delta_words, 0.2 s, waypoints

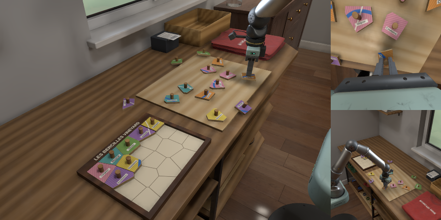R 326 497 913, 0 100 0, 32 0 95, 13. Camera 555, -3 60 80, 100 4 0

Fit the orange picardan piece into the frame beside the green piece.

R left 18 up 18 near 16 ccw 6 close 13
